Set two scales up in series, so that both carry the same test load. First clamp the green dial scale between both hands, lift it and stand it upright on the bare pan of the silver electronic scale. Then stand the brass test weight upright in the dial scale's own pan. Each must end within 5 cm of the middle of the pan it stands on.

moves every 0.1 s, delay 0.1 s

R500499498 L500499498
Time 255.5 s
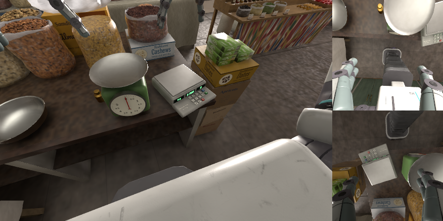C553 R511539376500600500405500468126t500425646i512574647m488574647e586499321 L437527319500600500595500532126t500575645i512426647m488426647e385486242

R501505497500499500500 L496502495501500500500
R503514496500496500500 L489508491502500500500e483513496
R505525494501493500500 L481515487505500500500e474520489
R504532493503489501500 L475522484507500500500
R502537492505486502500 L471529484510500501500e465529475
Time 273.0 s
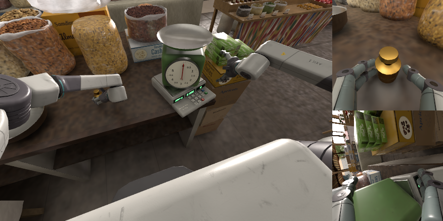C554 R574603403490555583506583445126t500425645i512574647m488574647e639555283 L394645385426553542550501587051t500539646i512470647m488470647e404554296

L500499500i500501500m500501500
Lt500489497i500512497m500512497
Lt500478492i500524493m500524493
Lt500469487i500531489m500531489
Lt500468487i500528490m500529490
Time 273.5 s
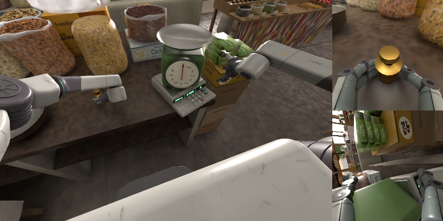C554 R574603403490555583506583445126t500425645i512574647m488574647e639555283 L394645385426553542550501587045t500534646i512471646m488471646e404554296

Lt500466487i500528490
Lm500528491
hold
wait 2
L500488499
L500476499501500500500
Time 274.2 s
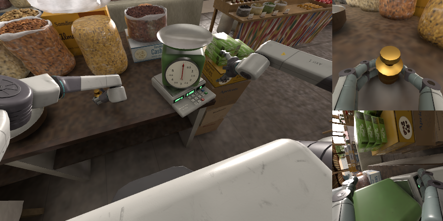C554 R574603403490555583506583445126t500425645i512574647m488574647e640555282 L395645385426553542550501587044t500534645i512472646m488472646e404553296

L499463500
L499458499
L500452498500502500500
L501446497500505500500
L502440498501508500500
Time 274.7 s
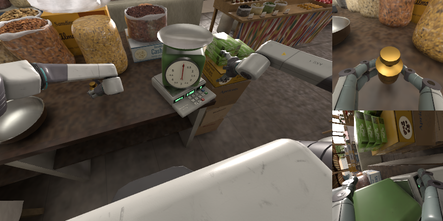C554 R574603403490555583506583445126t500425645i512574647m488574647e640555282 L395625385428553545553500585044t500534645i512472646m488472646e398539292

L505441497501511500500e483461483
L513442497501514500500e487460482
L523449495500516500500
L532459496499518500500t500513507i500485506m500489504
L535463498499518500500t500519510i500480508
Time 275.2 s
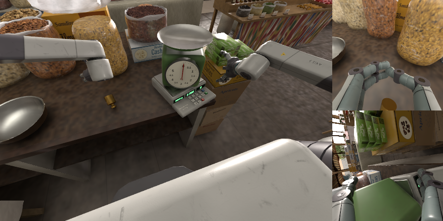C553 R574603403490555583506583445126t500425645i512574647m488574647e640555283 L404598385441552562573500569000t500506636i512495639m488494640e390520283

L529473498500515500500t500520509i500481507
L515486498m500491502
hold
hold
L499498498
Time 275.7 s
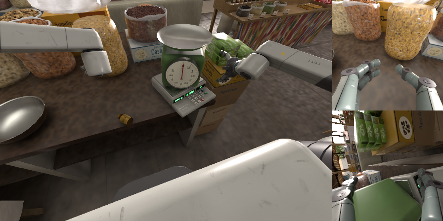C553 R574603403490555583506583445126t500425645i512574647m488574647e639555283 L412591385450552569581500559032t500526645i512476646m488476646e389516280

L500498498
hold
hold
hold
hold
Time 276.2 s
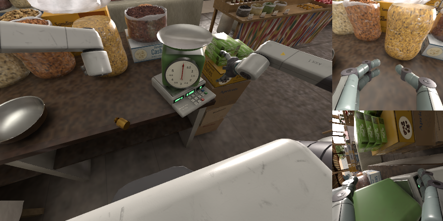C553 R574603403490555583506583445126t500425645i512574647m488574647e639555283 L412591385450552569581500559032t500526645i512476646m488476646e389516280

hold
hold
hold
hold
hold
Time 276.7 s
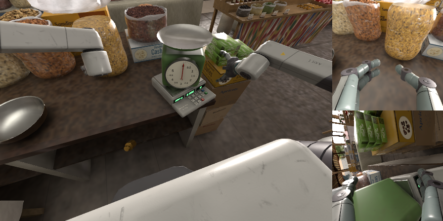C553 R574603403490555583506583445126t500425645i512574647m488574647e639555283 L412591385450552569581500559032t500526645i512476646m488476646e389516280

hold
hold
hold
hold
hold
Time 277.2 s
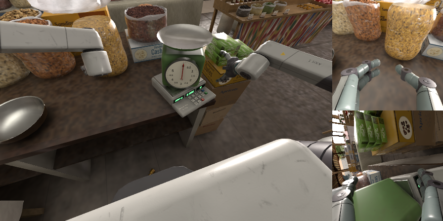C553 R574603403490555583506583445126t500425645i512574647m488574647e639555283 L412591385450552569581500559032t500526645i512476646m488476646e389516280

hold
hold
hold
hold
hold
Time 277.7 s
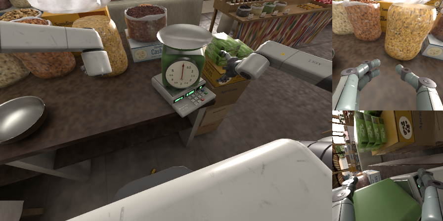C553 R574603403490555583506583445126t500425645i512574647m488574647e639555283 L412591385450552569581500559032t500526645i512476646m488476646e389516280

L504497489500500497500t500502500i500498500m500498500
L509495480499501494500t500507500i500492500m500493500
L514496469499501491500t500513500i500487500m500487500
L517501462498501488500t500517500i500483500m500483500
L518509456496501484500t500518500i500481500m500481500
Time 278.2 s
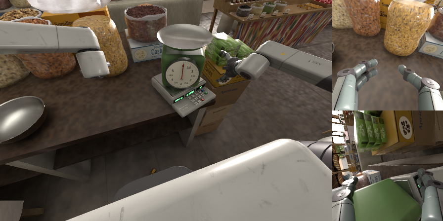C554 R574603403490555583506583445126t500425645i512574647m488574647e639555283 L418591374457559569581491558054t500537645i512465646m488465646e383514274

L518514452495501481500t500519500i500481500m500481500e475504477
L516520451494501481500t500514500i500485500m500485500e475508477
L515523452494501481500t500509500e475512477
L514526455493500481500e475517478
L513528455493499480500e475520477
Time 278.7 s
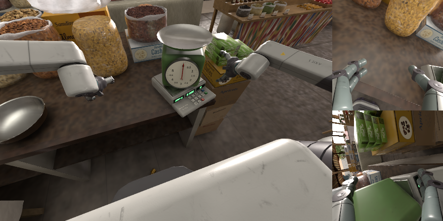C553 R574603403490555583506583445126t500425645i512574647m488574647e639555283 L426600353478574563577473558093t500556646i512446647m488446647e373517264

L512529457492499481500e477522478
L511530456492499481500e478523476
L510531458492499481500e480524476
L509533458491498481500e482524476
L508532460490497483500
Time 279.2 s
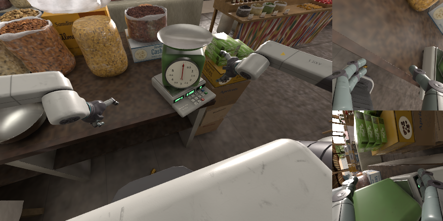C553 R574603403490555583506583445126t500425645i512574647m488574647e640555283 L434618330506586551562456566094t500556646i512445647m488445647e359531250

L508535460490497483500
L507535461490497483500
L506536462489496483500e488533474
L505537464488495484500e490532476
L504539464488494484500e493532476
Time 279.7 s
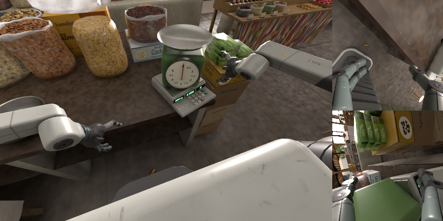C553 R574603404490555583506583445126t500425645i512574647m488574647e640555284 L438637310529589536543455578094t500556646i512445647m488445647e353545238

L504541465488493485500e494531477
L503542469489492487500e497528483
L500548471489489489500e501530489
L498550475490486491500e501526493
L496552480490484493500e503524501
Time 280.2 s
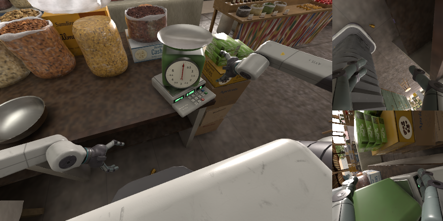C553 R574603404490555583506583445126t500425645i512574647m488574647e640555284 L439660295543587525519464592094t500556646i512445647m488445647e352560230

L496553485491483495500e505523509
L497554489491483495500e508525515
L499555492492483495500e510528518
L500555497492482495500e512530519
L501553500492483496500e515533518
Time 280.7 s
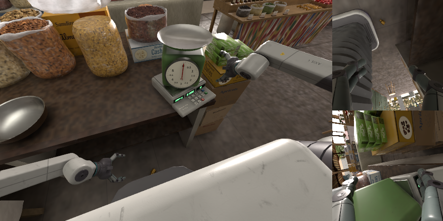C553 R574603404490555583506583445126t500425645i512574647m488574647e640555284 L439689290544586524487479597094t500556646i512445647m488445647e357574237

L503551504492483496500e517537511
L505549506492484496500e519538508
L506547507492485496500
L507545510493486496500
L510547512494486496500
